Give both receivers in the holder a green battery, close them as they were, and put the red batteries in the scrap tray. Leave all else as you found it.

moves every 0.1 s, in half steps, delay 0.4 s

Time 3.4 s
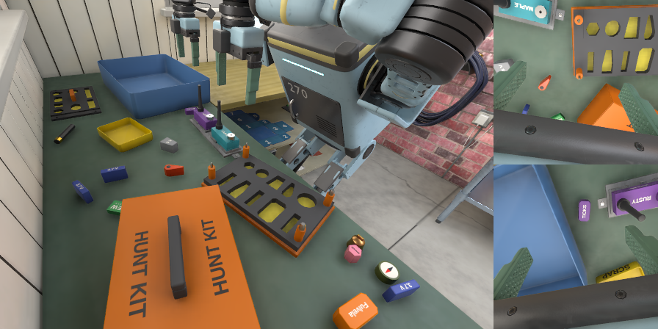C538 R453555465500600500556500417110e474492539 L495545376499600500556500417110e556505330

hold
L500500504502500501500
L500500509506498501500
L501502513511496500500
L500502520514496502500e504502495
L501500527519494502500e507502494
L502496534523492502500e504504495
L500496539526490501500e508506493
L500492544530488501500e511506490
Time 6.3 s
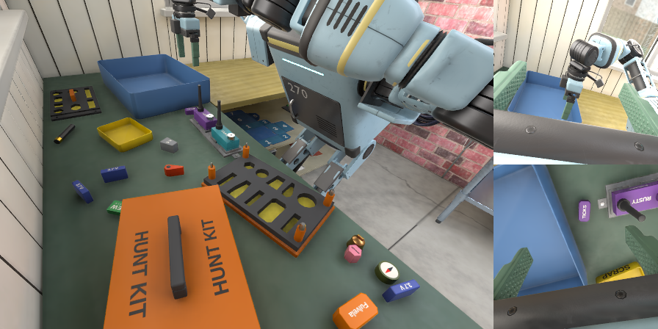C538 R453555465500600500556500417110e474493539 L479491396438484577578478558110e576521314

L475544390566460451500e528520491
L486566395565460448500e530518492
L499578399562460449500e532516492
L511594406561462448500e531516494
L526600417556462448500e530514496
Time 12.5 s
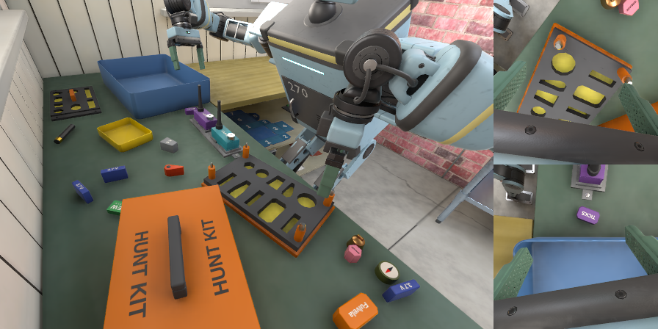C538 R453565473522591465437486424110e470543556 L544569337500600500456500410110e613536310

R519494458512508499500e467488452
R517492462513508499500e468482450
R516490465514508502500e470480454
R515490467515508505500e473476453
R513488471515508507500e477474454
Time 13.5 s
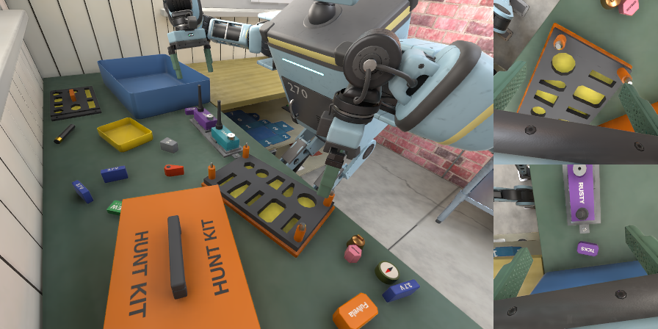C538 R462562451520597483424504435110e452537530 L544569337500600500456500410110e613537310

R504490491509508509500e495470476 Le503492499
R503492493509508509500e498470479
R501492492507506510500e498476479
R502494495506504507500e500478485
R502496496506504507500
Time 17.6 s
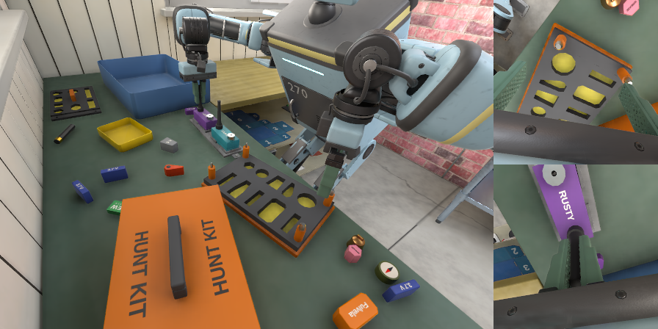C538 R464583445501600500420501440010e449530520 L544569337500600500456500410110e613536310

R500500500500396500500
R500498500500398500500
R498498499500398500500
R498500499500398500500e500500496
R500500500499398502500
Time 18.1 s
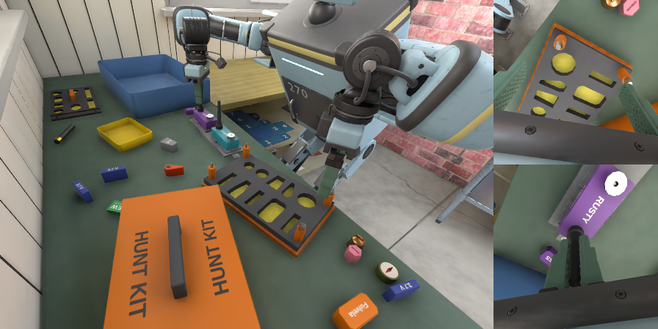C538 R464583445501600500505500400010e449532520 L544569337500600500456500410110e613536310

R500500500499398502500
R498500499500396500500
R498500499500396500500e500500500
R500500500499398502500
R500500500499398502500
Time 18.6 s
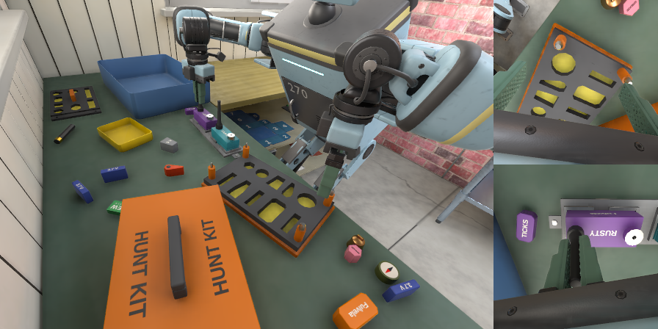C538 R464583445500600500585500448010e449533520 L544569337500600500456500410110e613536310

R498498499499398502500
R498500499500398500500e499502502
R498500499498398499500
R500500500497396501500
R500500500497396501500e502500501
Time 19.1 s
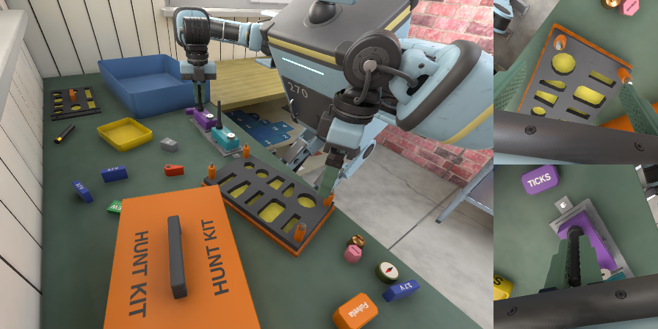C538 R464583445500600500591500542010e449535520 L544569337500600500456500410110e613535310

R499500497500398500500
R499500497500398500500
R500500500497398501500
R500500500497398501500e501502503
R500500500500398500500
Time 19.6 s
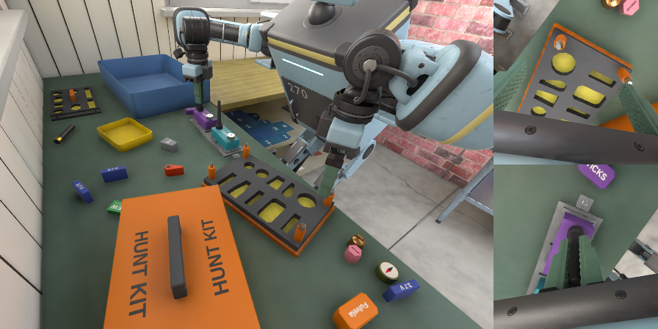C538 R464583445501600500516500599010e449535520 L544569337500600500456500410110e613536310

R498500499500398500500
R500500500498396499500e501500503
R500500500498396499500
R500500500500398500500
R500500500500406500500
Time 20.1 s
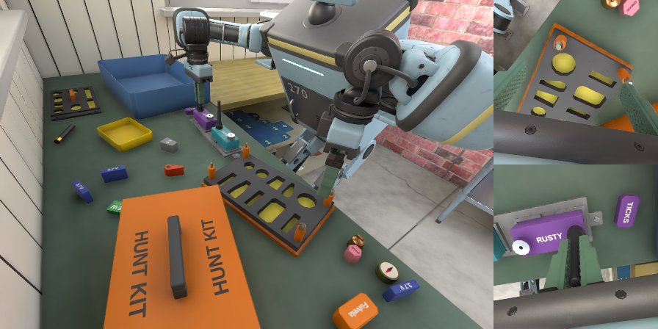C538 R464583445501600500427500569010e449537519 L544569337500600500456500410110e613536310

R500500500500440500500
hold
hold
R500500500500500500500
hold
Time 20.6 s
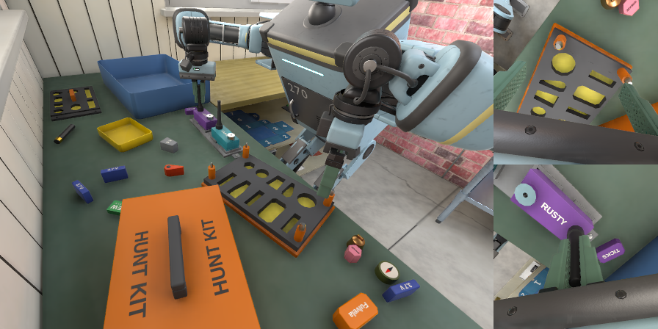C538 R464583445501600500400501492010e448538519 L544569337500600500456500410110e613536310

R500500500500500500512
hold
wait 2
R500500500500508500500e501494498
R500500500500544500500e501490503
R500500500500582500500
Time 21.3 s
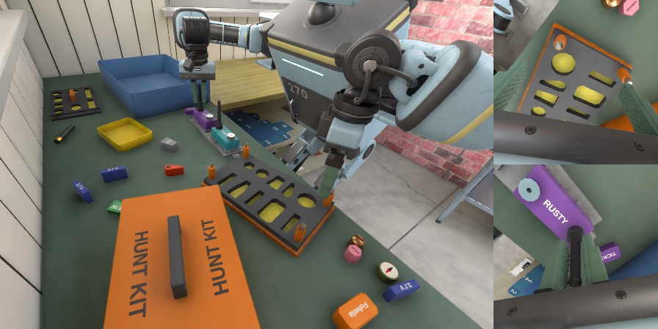C538 R464583445501600500400501490022e448538519 L544569337500600500456500410110e613536310

R500500500500598500500
R500500500500602500500
R500500500500602500500e501492498
R500500500500602500500
R500498500500602500500
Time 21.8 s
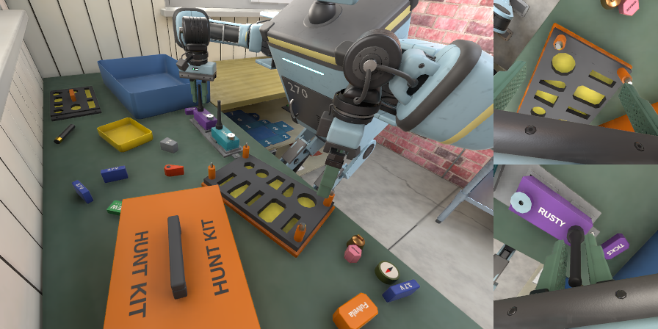C538 R464583445501600500405501532022e449537519 L544569337500600500456500410110e613536310

R500500500500602500500e501492498
R500500500500602500500
R500500500500602500500
R500500500500604500500
R498500499500604500500e501490498
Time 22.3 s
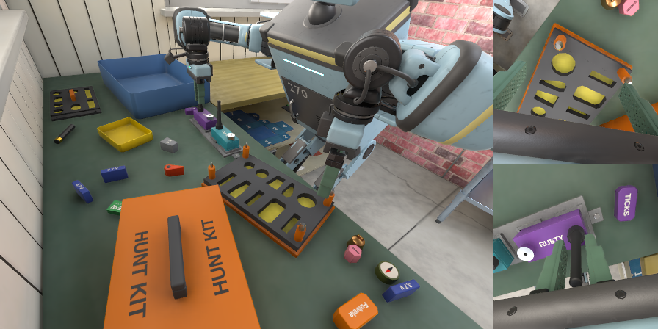C538 R464583445501600500473500596022e449536520 L544569337500600500456500410110e613536310

R500500500500602500500
R500500500500602500500
R500500500500602500500
R500500500500602500500e500494500
R500500500500602500500
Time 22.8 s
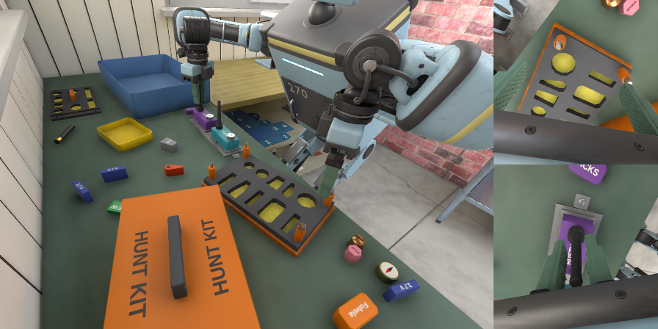C538 R464583445500600500565500576022e449534520 L544569337500600500456500410110e613535310

R500500500500602500500
R500500500501602498500e500492500
R500500500500602500500
R500498500500602500500
R500500500500602500500
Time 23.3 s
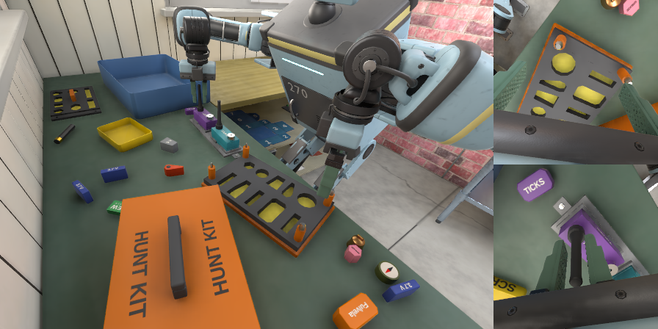C538 R464583445500600500599500489022e449534520 L544569337500600500456500410110e613536310

R500502500500602500500e500492504
R500500500500602500500
R500498500500602500500
R500500500500602500500
R500500500500604500500e499492502
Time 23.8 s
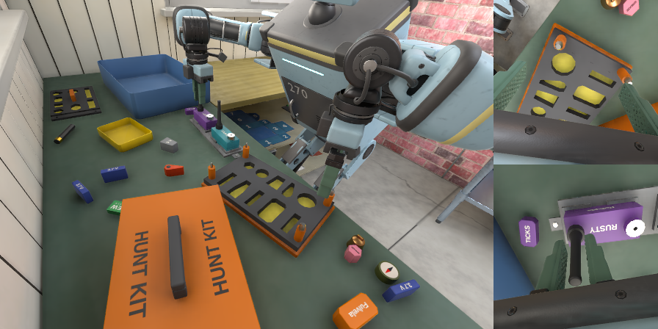C538 R464583445500600501547501411022e449532519 L544569337500600500456500410110e613536310

R500500500500604500500
R500500500500602500500
R500500500500594500500
R500500500500558500500
R500500500500520500500
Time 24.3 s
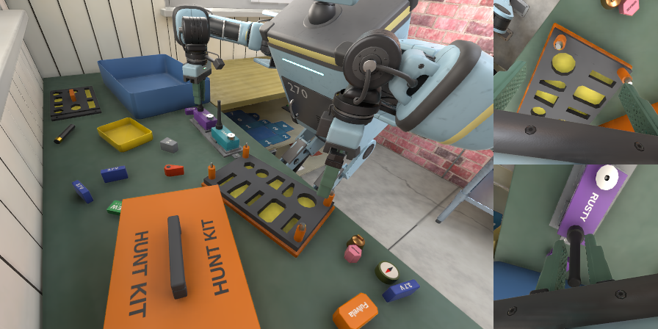C538 R464583445501600501452501412022e449531520 L544569337500600500456500410110e613536310

hold
hold
R500500500499500502478
hold
R500500500500500500500
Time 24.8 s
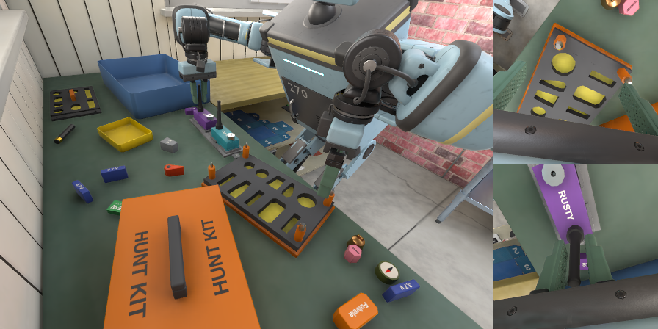C538 R464583445501600501413501450022e449531520 L544569337500600500456500410110e613536310

hold
R500500500500492500500
R500500500500456500500e498496499
R500500500500418500500
R500500500500402500500
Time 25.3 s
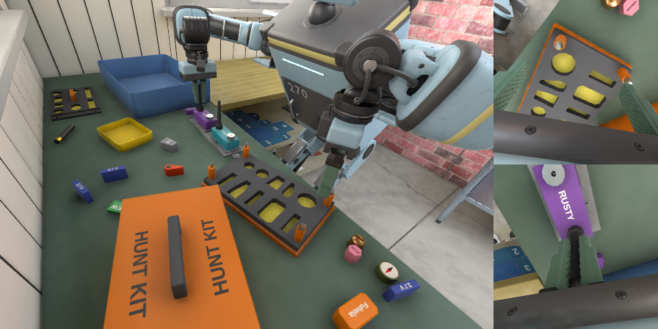C538 R464583445501600500413501450010e449531520 L544569337500600500456500410110e613536310

R500500500500398500500e499502497
R500500500500398500500
R500500500500398500500
R500500500500398500500e500504496
R498500499500398500500
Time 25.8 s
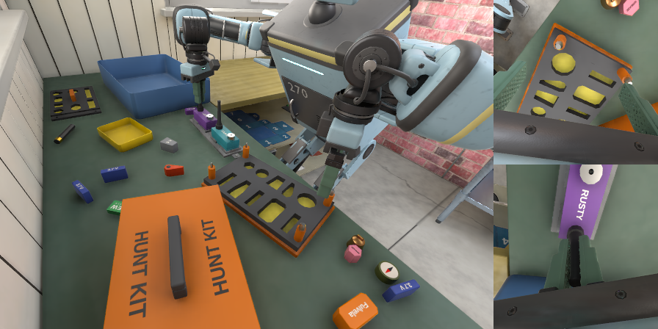C538 R464583445501600500467501406010e449531520 L544569337500600500456500410110e613536310

R498500499500398500500
R500500500500398500500e500498500
R500500500499396502500
R500500500499396502500
R498500499500398500500
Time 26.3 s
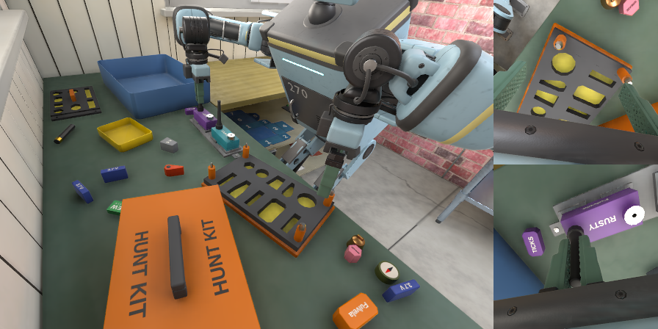C538 R464583445501600500559500419010e449533520 L544569337500600500456500410110e613536310

R498500499500398500500
R498500499499398502500e500500500
R500500500499398502500
R498500499499398502500
R498500499500398500500e500500500
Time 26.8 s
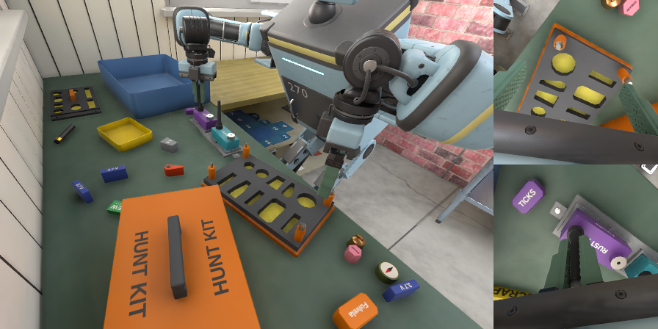C538 R464583445501600500600499504010e449534520 L544569337500600500456500410110e613535310

R498500499500398500500
R500500500497398501500
R500500500497398501500
R499500497500398500500e498504499
R499500497500396500500
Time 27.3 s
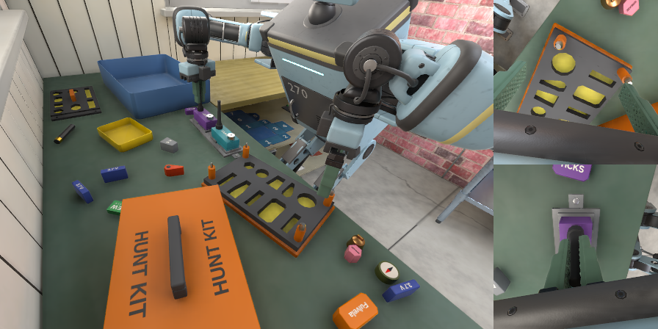C538 R464583445501600501553499585010e449535520 L544569337500600500456500410110e613536310

R500500500498396499500
R500500500497398501500e502498501
R500500500497398501500
R500500500500398500500
R500500500500398500500
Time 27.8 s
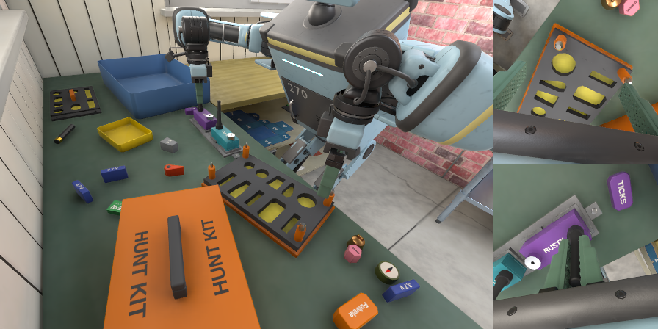C538 R464583445501600500459500591010e449537519 L544569337500600500456500410110e613536310

R500500500500398500500e500500500
R500500500500404500500
R500500500500440500500
hold
hold
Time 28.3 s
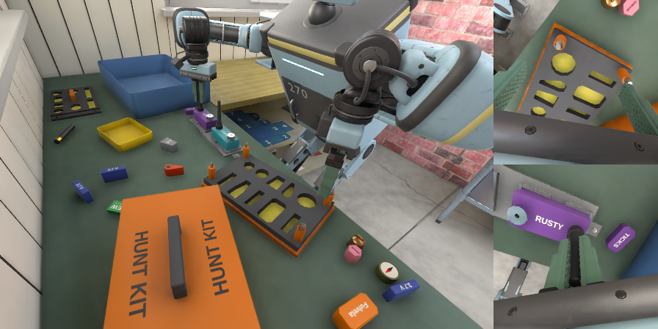C538 R464583445501600500401501517010e449537519 L544569337500600500456500410110e613536310

hold
R500500500500500500512
hold
hold
hold
R500500500501524498500
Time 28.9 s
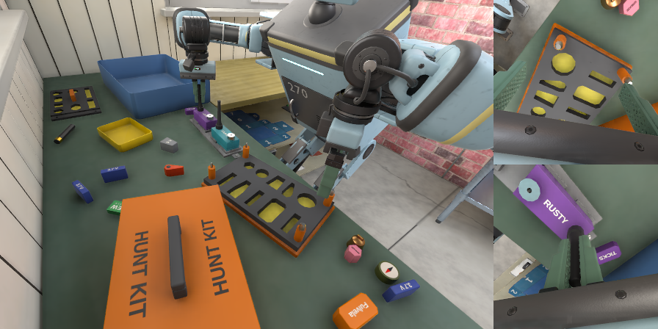C538 R464583445501600500400501491010e449537519 L544569337500600500456500410110e613536310

R500500500501564498500
R498500499500592500500e500494504
R500500500500602500500
R500500500500602500500
R500500500500602500500
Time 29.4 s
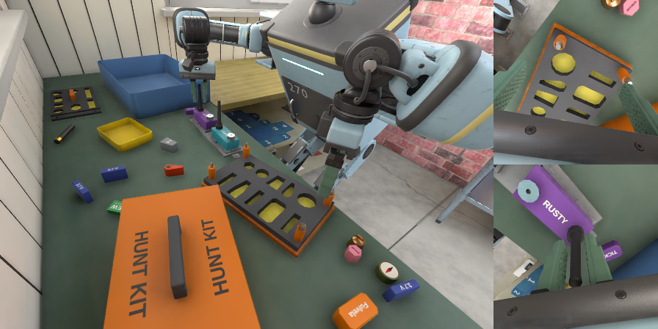C538 R464582445501600501400501505022e449538519 L544569337500600500456500410110e613536310

R500500500500602500500e501492503
R500500500502602501500
R500500500502602501500
R500500500500602500500e501494498
R500500500500604500500
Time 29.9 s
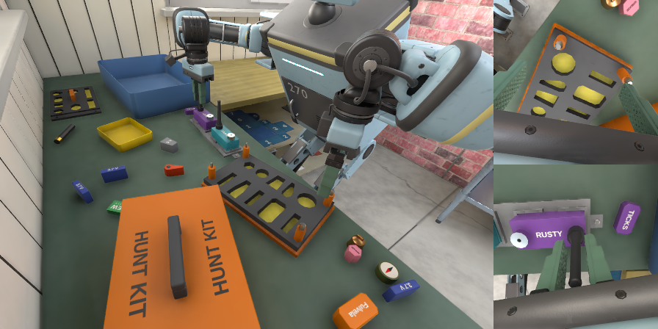C538 R464583445501600500447501585022e449536520 L544569337500600500456500410110e613536310

R500500500500604500500
R500500500500602500500e501492498
R500500500500602500500
R500500500500602500500
R500500500500602500500
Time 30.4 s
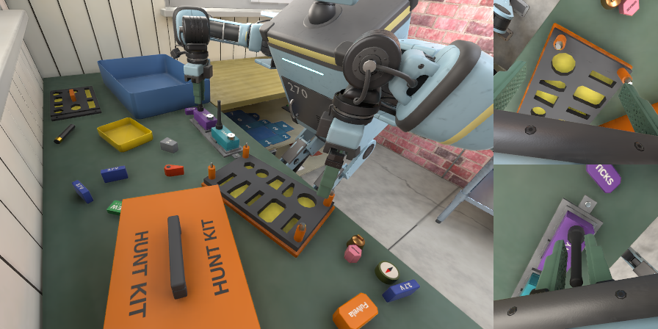C538 R464583445501600500541500591022e449535520 L544569337500600500456500410110e613536310

R500500500500602500500e501490498
R500500500500602500500
R500500500500602500500
R500500500501602498500
R500500500501602498500e500494500
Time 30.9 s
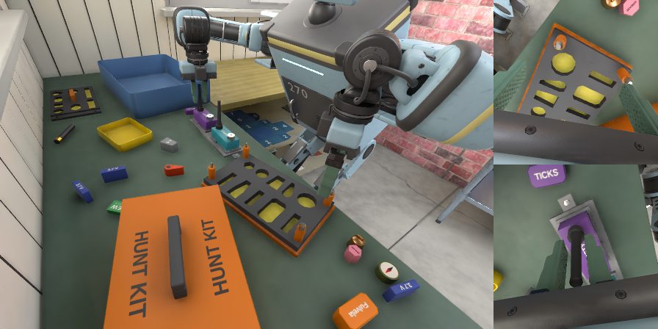C538 R464583445500600500598500518022e449534520 L544569337500600500456500410110e613536310

R500500500500602500500
R500498500499602502500
R500500500500602500500e501492498
R500500500500604500500
R500500500500604500500
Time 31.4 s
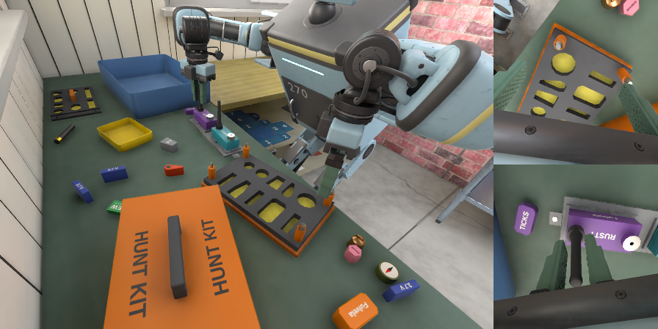C538 R464583445501600501570500428022e449532520 L544569337500600500456500410110e613536310

R500500500500602500500e500494500
R500500500500602500500
R500500500500602500500
R500500500500602500500e503492503
R500500500500578500500
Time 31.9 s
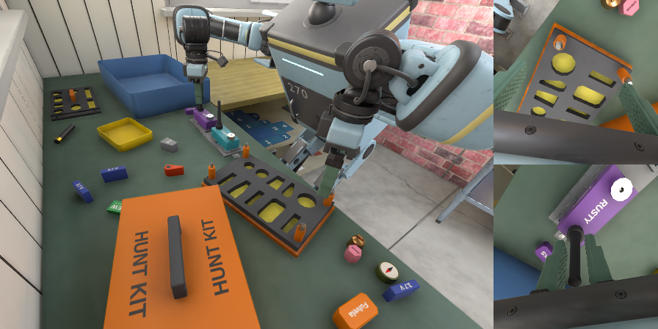C538 R464583445501600501479501402022e449531520 L544569337500600500456500410110e613536310

R500500500500538500500
hold
hold
R500500500500498500478
hold
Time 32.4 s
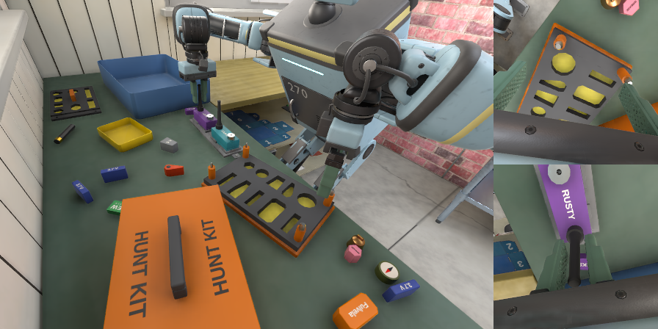C538 R464582445501600501414501450022e449530520 L544569337500600500456500410110e613536310

R500500500500500500500
hold
R500500500500494500500
R500500500500456500500
R500500500500418500500
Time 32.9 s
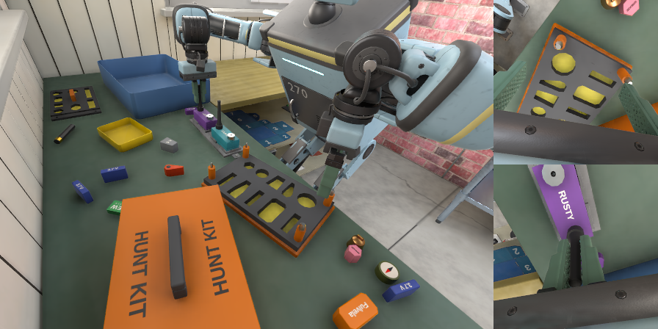C538 R464583445501600501413501451011e449530520 L544569337500600500456500410110e613536310

R500500500500402500500e498504499
R500500500500398500500
R500500500500396500500
R500500500500398500500e499502502
R500500500500398500500
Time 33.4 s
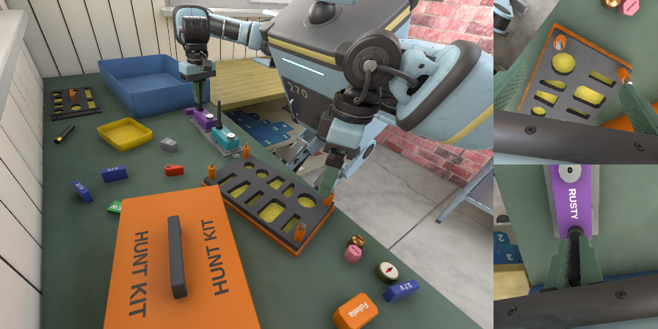C538 R464583445501600501440501420010e449531520 L544569337500600500456500410110e613536310

R498500499500398500500
R498498499500398500500e499502502
R500500500500398500500
R500500500499396502500
R500500500499396502500e500502500
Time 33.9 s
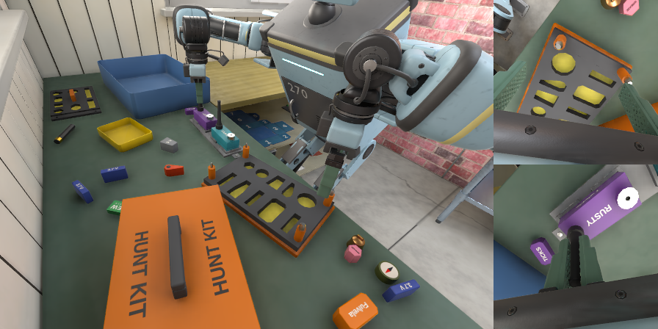C538 R464583445501600500533500406010e449532520 L544569337500600500456500410110e613536310

R498500499500398500500
R498500499500398500500
R498500499500398500500
R500500500499398502500e500502500
R500500500499398502500
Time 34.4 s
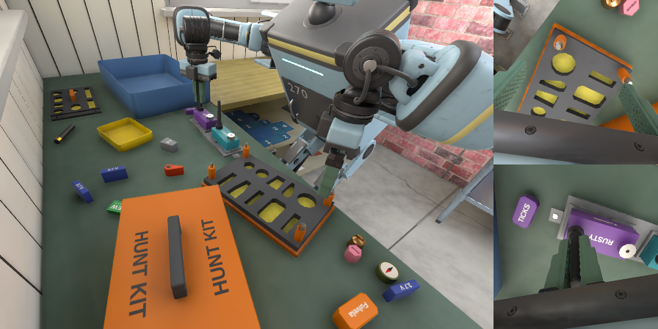C538 R464582445500600500597500475010e449533520 L544569337500600500456500410110e613536310

R498500499498396499500
R498500499498396499500e501500503
R501500498499398502500
R501500498499398502500
R500500500498398499500
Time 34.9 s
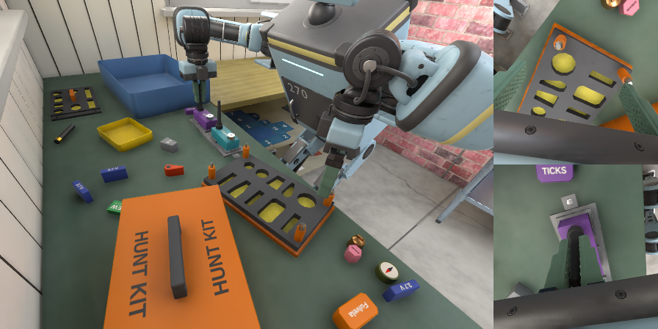C538 R464582445501600500575499566010e449535520 L544569337500600500456500410110e613536310

R500500500498398499500e501502503
R500500500500398500500
R500500500500398500500
R500500500500398500500e500500500
R500500500500396500500
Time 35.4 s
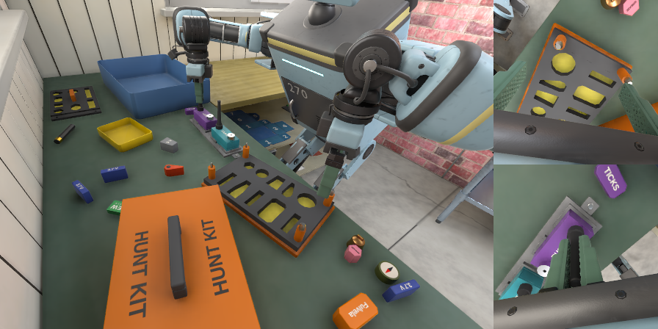C538 R464582445501600500487500599010e449536520 L544569337500600500456500410110e613536310

R500500500500396500500
R500500500500398500500
R500498500498406499500e501500498
R500500500498442499500
R500500500500480500500
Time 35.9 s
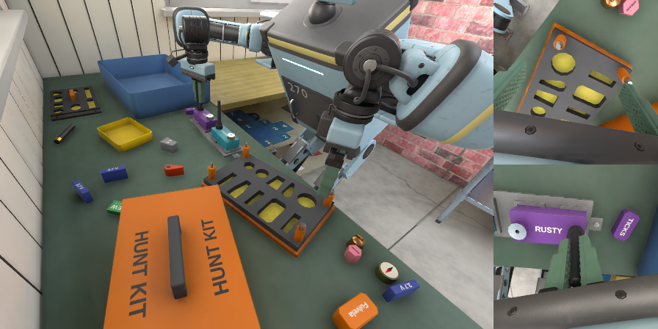C538 R464582445501600500410501544010e449537519 L544569337500600500456500410110e613536310

hold
hold
R500500500500500500512
hold
hold
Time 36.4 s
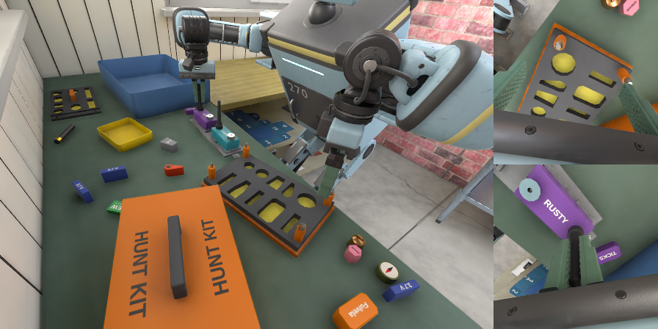C538 R464582445501600500400501490010e448537519 L544569337500600500456500410110e613536310

hold
R500500500500524500500
R500500500500564500500
R500500500500592500500
R500500500500602500500e501490503
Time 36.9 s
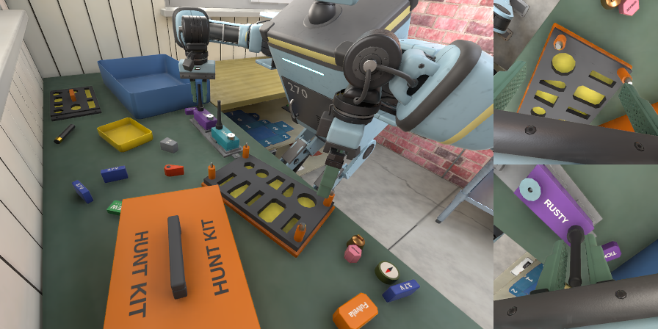C538 R464582445501600501400501490022e448537519 L544569337500600500456500410110e613536310

R500500500500602500500
R500500500500602500500
R500500500500602500500
R500500500500602500500e501496498
R500500500500602500500
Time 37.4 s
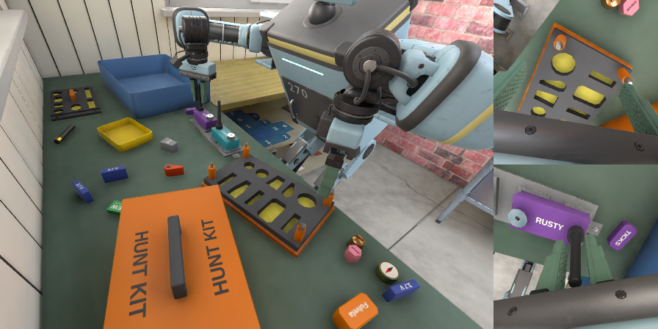C538 R464582445501600500418501558022e449536520 L544569337500600500456500410110e613536310

R500500500500602500500e501494498
R500500500500604500500
R500500500500604500500
R500500500501602498500e500494500
R500500500501602498500
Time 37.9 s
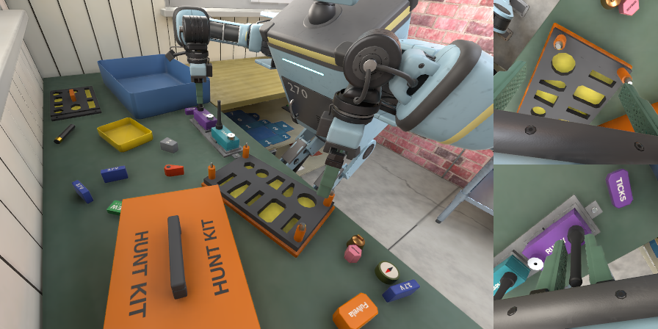C538 R464582445501600499502501600022e449536520 L544569337500600500456500410110e613536310

R500498500500602500500
R500500500502602501500e499490502
R499500502501602498500
R500500500500602500500
R500500500500602500500
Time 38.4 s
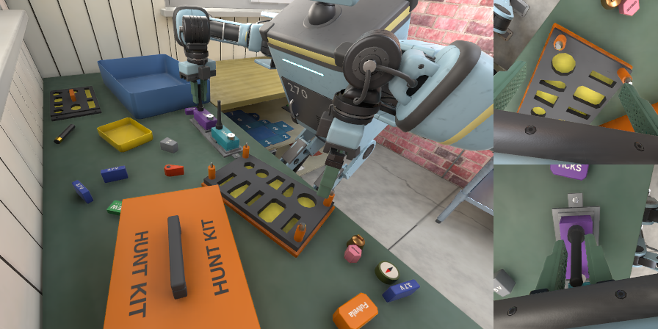C538 R464582445500600500584500554022e449535520 L544569337500600500456500410110e613536310

R500500500500602500500e501492498
R500500500500602500500
R500500500500602500500
R500500500501602498500e500494500
R500500500500602500500
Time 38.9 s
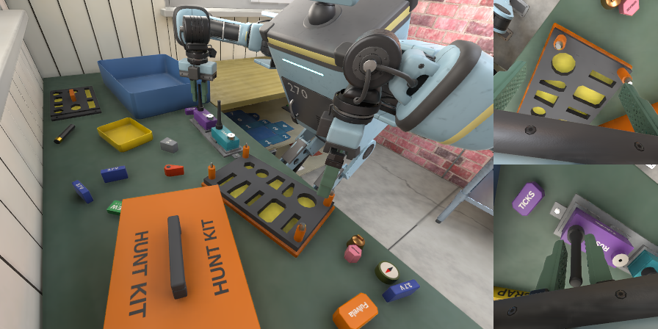C538 R464582445500600500592500461022e449533520 L544569337500600500456500410110e613536310

R500500500500602500500
R500500500500602500500e500492500
R500500500500604500500
R500500500500602500500
R500500500500602500500
